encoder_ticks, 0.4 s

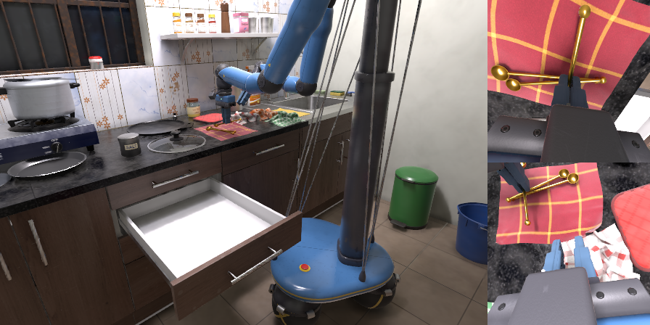R joints 35 4 106 45 -105 -77, 470 -306 912, 38 56 -73, 83 -56 0, 19. L joints -39 29 70 0 -100 -84, 494 -116 858, 0 0 -100, -84 54 0, 5. Torso joints 698. Base. Camera 61 1174 1182, 25 -90 -37, -97 -25 -4
2450,2093,3253,2557,852,1172,19,1608,2383,2846,2050,914,1090,5,698,0,0,2048

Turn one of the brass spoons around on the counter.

2449,2094,3252,2557,852,1172,19,1598,2388,2830,2050,925,1296,5,698,0,0,2048
